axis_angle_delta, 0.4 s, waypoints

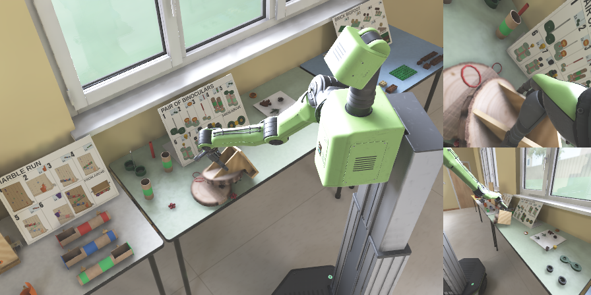R 407 -471 110, -49 12 -86, 38 -86 -34, 75, tips 15 -18 121, 21 100 126, 6 44 74, -10 40 66. Base. Camera 435 821 1480, -2 -71 -70, -99 9 -6

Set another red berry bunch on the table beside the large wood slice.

position: -0.1 0.0 0.0; gripper: 6.7; thumb: 0.0 1.0 0.3; index: -0.7 -0.1 -0.1; middle: 0.0 0.0 0.0; ring: 0.0 0.0 0.0
